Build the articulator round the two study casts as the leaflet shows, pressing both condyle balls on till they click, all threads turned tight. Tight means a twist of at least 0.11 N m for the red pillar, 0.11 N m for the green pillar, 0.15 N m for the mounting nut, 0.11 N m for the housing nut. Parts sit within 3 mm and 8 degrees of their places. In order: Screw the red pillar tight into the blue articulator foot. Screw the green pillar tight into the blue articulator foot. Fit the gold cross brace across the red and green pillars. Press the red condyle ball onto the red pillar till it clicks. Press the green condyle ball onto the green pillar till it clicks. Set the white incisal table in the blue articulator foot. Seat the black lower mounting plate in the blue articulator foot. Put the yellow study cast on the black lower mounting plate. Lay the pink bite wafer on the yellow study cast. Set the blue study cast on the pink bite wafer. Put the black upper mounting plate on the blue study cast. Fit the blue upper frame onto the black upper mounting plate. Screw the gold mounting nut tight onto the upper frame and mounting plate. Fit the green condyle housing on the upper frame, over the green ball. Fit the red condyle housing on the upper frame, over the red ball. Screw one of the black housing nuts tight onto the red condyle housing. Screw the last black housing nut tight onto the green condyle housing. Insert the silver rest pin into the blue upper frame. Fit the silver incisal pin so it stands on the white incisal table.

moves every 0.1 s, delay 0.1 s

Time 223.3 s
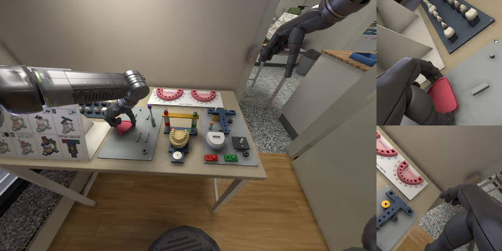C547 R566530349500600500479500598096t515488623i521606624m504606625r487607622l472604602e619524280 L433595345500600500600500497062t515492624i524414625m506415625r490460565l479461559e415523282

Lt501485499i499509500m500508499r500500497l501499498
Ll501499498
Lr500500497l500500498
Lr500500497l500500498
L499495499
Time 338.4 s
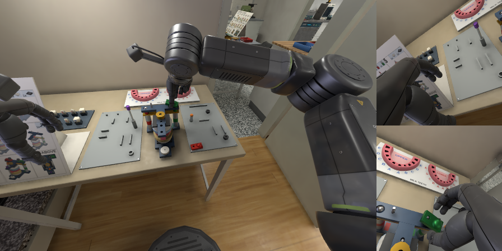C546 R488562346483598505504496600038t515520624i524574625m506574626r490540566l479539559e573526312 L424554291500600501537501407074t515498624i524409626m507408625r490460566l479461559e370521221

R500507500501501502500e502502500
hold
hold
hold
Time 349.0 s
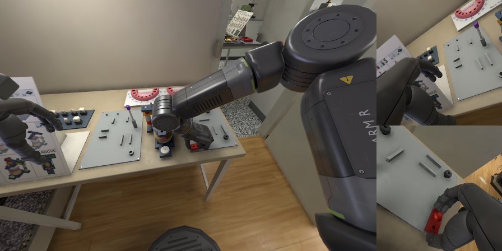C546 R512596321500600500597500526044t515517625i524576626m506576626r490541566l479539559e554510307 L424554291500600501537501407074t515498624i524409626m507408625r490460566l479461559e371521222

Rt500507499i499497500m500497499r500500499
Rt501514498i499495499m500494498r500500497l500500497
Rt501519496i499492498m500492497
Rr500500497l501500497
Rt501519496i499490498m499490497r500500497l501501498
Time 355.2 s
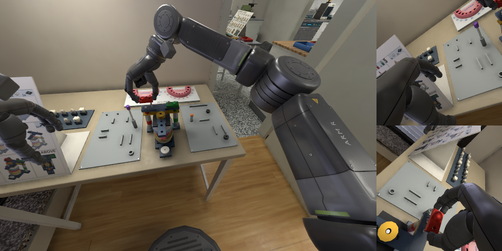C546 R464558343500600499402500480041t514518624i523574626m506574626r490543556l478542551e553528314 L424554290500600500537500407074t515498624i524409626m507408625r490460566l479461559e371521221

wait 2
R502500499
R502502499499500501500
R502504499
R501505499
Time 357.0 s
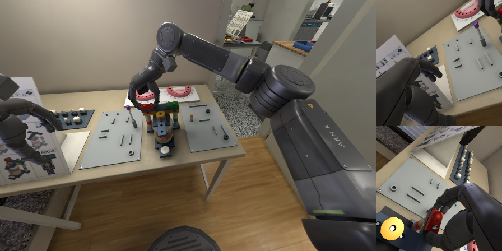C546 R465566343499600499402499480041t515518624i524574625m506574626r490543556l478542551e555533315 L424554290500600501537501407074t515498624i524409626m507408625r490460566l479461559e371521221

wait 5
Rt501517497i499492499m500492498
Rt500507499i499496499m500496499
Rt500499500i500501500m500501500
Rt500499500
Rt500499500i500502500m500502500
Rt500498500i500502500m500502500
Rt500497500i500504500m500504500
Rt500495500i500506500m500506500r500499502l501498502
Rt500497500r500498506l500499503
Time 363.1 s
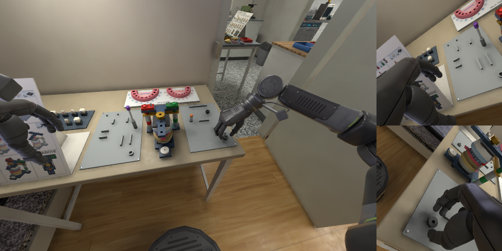C546 R543594334500600500402500479032t515523625i524570625m507570626r490540567l479539560e619549287 L424554291500600501537501407074t515498624i524409626m507408625r490460566l479461559e370521222

hold
hold
Rt500504500i500497500m500496500
Rt500506500i500495500m500494500
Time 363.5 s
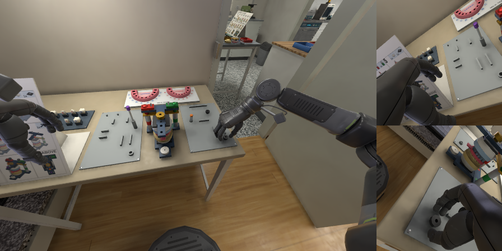C546 R543596334500600500402500479032t515523625i524570625m507570626r490540567l479539560e619550287 L424554291500600501537501407074t515498624i524409626m507408625r490460566l479461559e370521222

Rt500506500m500494500
Rt500505500i500495500m500494500
Rt500505500i500495500m500494500
Rt500505500i500495500m500494500
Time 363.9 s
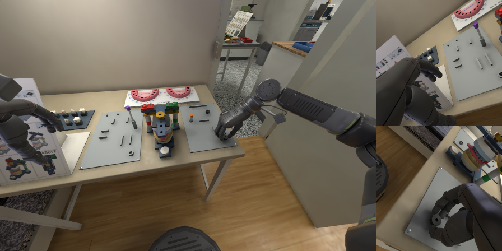C546 R543596334500600500402500479018t515530625i524564625m507563626r490540567l479539560e619550287 L424554291500600501537501407074t515498624i524409626m507408625r490460566l479461559e370521222

Rt500501500i500495500m500499499
Rt500504499i500499500m500497499r500500499
Rt501510497i499497499m499495498r500500498l500500498
Rt501516495i499495498m499493497r500500497
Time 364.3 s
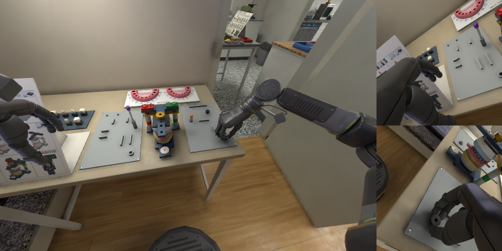C546 R543596334500600500402500479016t515531625i524562626m507560626r490540566l479539560e619550287 L424554291500600501537501407074t515498624i524409626m507408625r490460566l479461559e370521222

Rt501516495i499493498m499493497r500500497l501500497
Ri499492497m500492496r500500497
Rm500492497r500500497l501501497
Rr500500497
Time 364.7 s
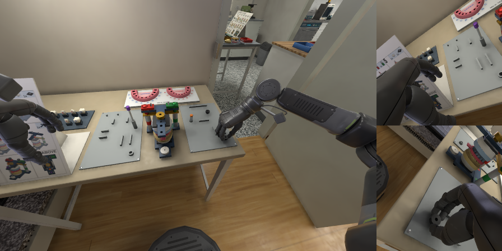C546 R543596334500600500402500479013t515533624i524562626m506559625r490540563l479539557e619550287 L424554291500600500537501407074t515498624i524409626m507408625r490460566l479461559e370521222

Rt501515495r500500497l500500498
Rr500500497l500500498
R500494499
R500486499r500501498l500501498
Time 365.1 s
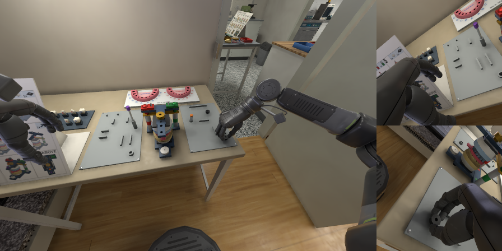C546 R543596334500600500402500479013t515533624i524562625m506559626r490540560l479540554e619550287 L424554291500600501537501407074t515498624i524409626m507408625r490460566l479461559e370521222

R499475499e499490502
R497466500e497487504
R488461501500498500500r499501499l500501499e490486511
R475458503500495500500
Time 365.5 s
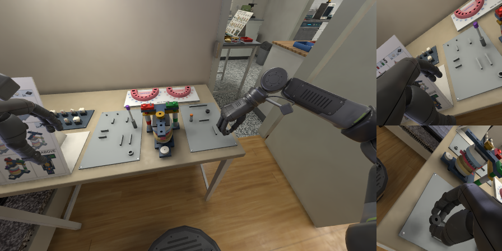C546 R542586334500600500402500479013t515533624i524562625m506559626r490541558l479541552e619547287 L424554291500600500537501407074t515498624i524409626m507408625r490460566l479461559e370521222

R461463504500493500500
R451471506500493500500r500501499
R447477507500494500500
R446479507500493500500e455485531
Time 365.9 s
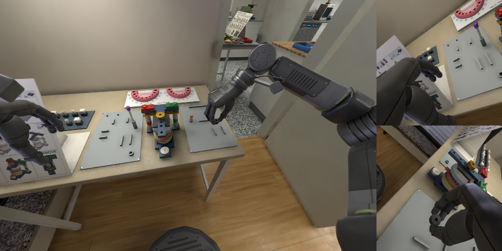C546 R526573336500600500404500470013t515533624i524562625m506559626r490542557l478541551e608543298 L424554291500600500537501407074t515498624i524409626m507408625r490460566l479461559e370521222

R446478507500493500500
R446479506501493500500
R447479506501493500500
R446479507501493500500e443484518
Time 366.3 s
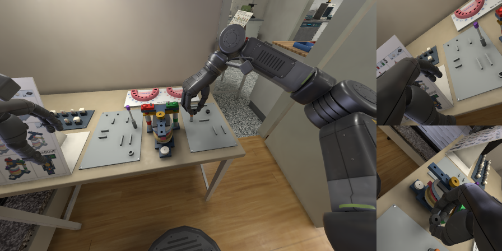C546 R508566338500600500407500463013t515533624i524562625m506559626r490542556l478541551e590537308 L424554291500600500537501407074t515498624i524409626m507408625r490460566l479461559e370521221

R447479507500494500500
R447480507500494500500
R450481506500494501500
R455483505501494501500
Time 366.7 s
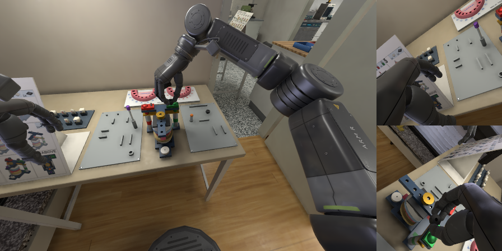C546 R484557341501600499412500453013t515533624i524562625m506559626r490542556l478541551e567531314 L424554291500600501537501407074t515498624i524409626m507408625r490460566l479461559e370521221

R462488504501495501500
R470496504501496500500
R480505503501497500500
R490511501e487502499
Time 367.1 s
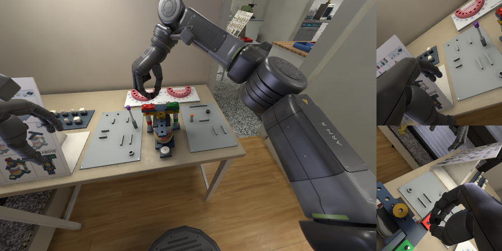C546 R469554343500600500415500447013t515533624i524562625m506559626r490542556l478541551e547528313 L424554291500600501537501407074t515498624i524409626m507408625r490460566l479461559e371521221

R498511500
hold
hold
hold
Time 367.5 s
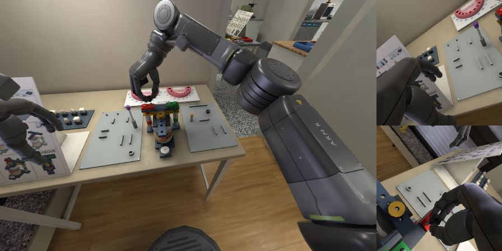C546 R468557343500600500415500447013t515533624i524562625m506559626r490542556l478541551e544529313 L424554290500600501537501407074t515498624i524409626m507408625r490460566l479461559e371521221

hold
hold
R502499499
R503499499
hold
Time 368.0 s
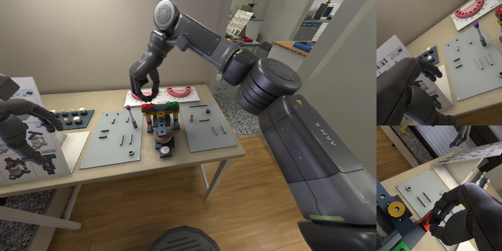C546 R468557344500600500415500447013t515533624i524562625m506559626r490542556l478541551e544529313 L424554290500600501537501407074t515498624i524409626m507408625r490460566l479461559e371521221

hold
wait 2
R501501500
R501503501
R501505501
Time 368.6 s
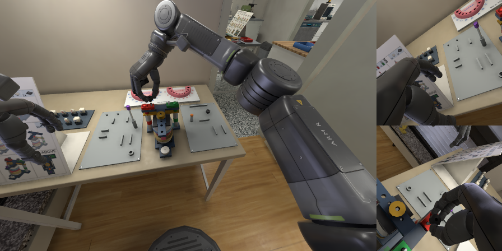C546 R468557344500600500415500447013t515533624i524562625m506559626r490542556l478541551e544529313 L424554290500600501537501407074t515498624i524409626m507408625r490460566l479461559e371521221

R502505500
R502505499
R502505499
R501506499
